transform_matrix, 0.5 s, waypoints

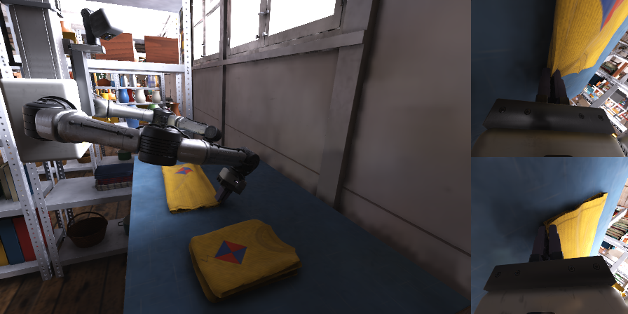R 546 -362 27, -57 0 -82, -82 0 57, 4. L 547 67 28, -57 0 -82, -82 0 57, 4. Base. Camera 310 -1081 437, 36 88 -31, 93 -37 3
right matrix: -0.005 -0.820 -0.573 0.546 -1.000 0.004 0.002 -0.362 0.001 0.573 -0.820 0.027; gripper: 0.004
left matrix: 0.000 -0.819 -0.574 0.547 -1.000 0.001 -0.002 0.067 0.003 0.574 -0.819 0.028; gripper: 0.004
base: 0.000 0.000 0.000

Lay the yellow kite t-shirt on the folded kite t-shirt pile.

right matrix: -0.005 -0.820 -0.573 0.547 -1.000 0.004 0.002 -0.362 0.001 0.573 -0.820 0.030; gripper: 0.023
left matrix: 0.000 -0.818 -0.575 0.548 -1.000 0.001 -0.002 0.068 0.002 0.575 -0.818 0.030; gripper: 0.024
